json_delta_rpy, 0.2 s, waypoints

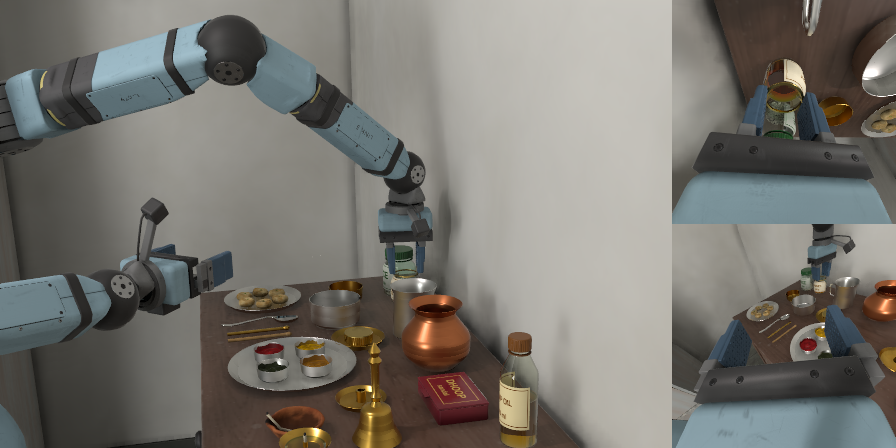R 451 308 195, -10 99 0, 99 10 0, 92. L 543 744 86, 0 0 -100, -82 -57 0, 40. Camera 1239 -443 507, -57 79 -24, 82 57 -4

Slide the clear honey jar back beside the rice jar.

{"right": {"position": {"x": -0.2, "y": -0.8, "z": 0.9}, "rotation": {"roll": -0.2, "pitch": 0.0, "yaw": 0.0}}, "left": {"position": {"x": 0.1, "y": -1.6, "z": -10.0}, "rotation": {"roll": 0.1, "pitch": -0.1, "yaw": 0.2}, "grip": 0.32}}
